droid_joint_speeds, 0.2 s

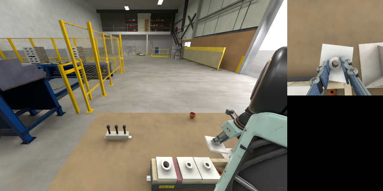R joints 30 11 -20 115 24 49 -75, 377 -291 170, 28 4 -96, 18 -98 1, 29. Torso joints 338. Base. Camera 12 135 654, 89 0 -46, 0 -100 0

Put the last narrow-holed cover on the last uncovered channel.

[0.23, -0.43, -0.10, 0.39, -0.12, 0.22, -0.69, 0.86, 0.000, 0.000, 0.000, 0.00]
